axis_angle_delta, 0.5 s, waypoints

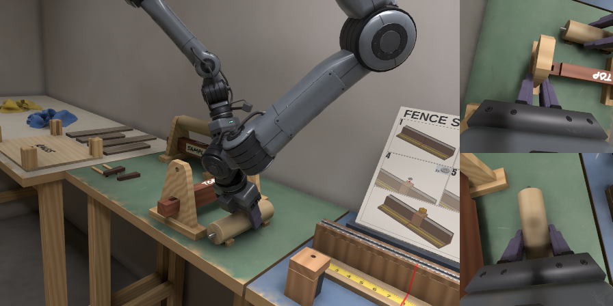R 241 -203 32, 52 -16 -84, -31 -95 0, 49. L 429 -85 107, -12 -46 -88, -97 26 0, 18. Base. Camera -481 -428 418, 89 35 -29, 39 -91 10

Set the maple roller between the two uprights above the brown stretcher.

right position: 3.2 1.0 7.5; rotation: 0.03 0.12 0.99 0.6; gripper: 4.0
left position: 0.0 0.0 0.0; rotation: -0.32 -0.95 0.02 0.1; gripper: 0.0
